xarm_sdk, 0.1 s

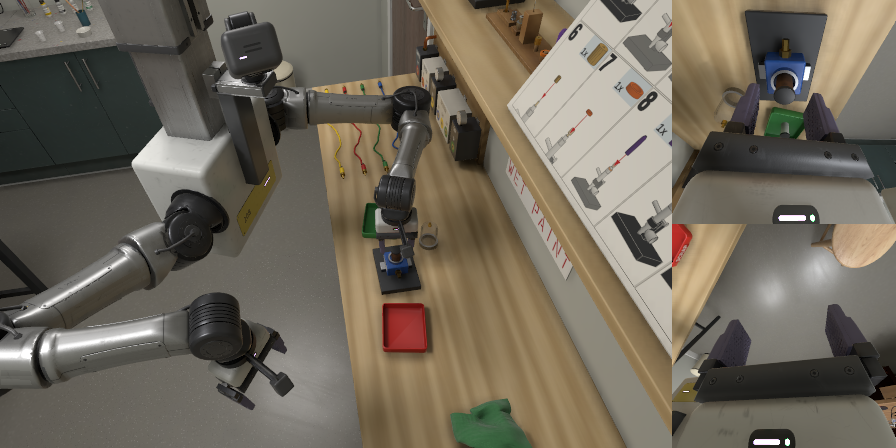R 288 -429 241, 13 9 -99, -19 -98 -11, 94. L 433 8 108, 0 0 -100, -97 -25 0, 56. Base. Camera 579 -699 978, -26 62 -74, 95 29 -9
right.set_servo_cartesian([288.3, -429.4, 240.6, -173.6, -6.5, -11.7])
right.set_gripper_position(850)
left.set_servo_cartesian([433.4, 7.5, 107.8, -179.9, -0.1, -75.3])
left.set_gripper_position(505)
base.move(0.0, 0.0, 0.0)

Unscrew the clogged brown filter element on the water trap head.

right.set_servo_cartesian([288.0, -429.4, 240.5, -173.7, -6.4, -11.7])
left.set_servo_cartesian([432.6, 7.0, 88.8, -179.9, -0.3, -75.3])
left.set_gripper_position(378)
base.move(0.0, 0.1, 0.0)
